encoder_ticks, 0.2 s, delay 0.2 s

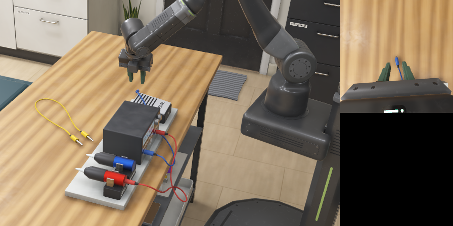R joints -33 49 85 -24 54 122, 565 171 68, 10 -32 -94, -96 -29 0, 32. Torso joints 466. Base. Camera -294 1635 962, 38 -77 -52, -87 -48 8
1672,2608,3012,1778,2664,3431,32,466,0,0,2048

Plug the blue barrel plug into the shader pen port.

1710,2592,3012,1887,2618,3292,29,466,0,0,2048
